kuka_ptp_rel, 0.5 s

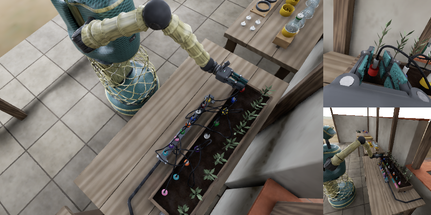R joints 126 -13 25 98 -151 -73 -24, 921 85 131, 100 -6 2, -6 -100 0, 26. Torso joints 511. Camera 931 -605 1100, -28 30 -91, 81 59 -5

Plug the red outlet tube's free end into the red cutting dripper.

PTP_REL {A1 1.24, A2 -0.29, A3 0.89, A4 3.48, A5 0.61, A6 -2.46, A7 0.85}
SET_torso({t1 1.8})
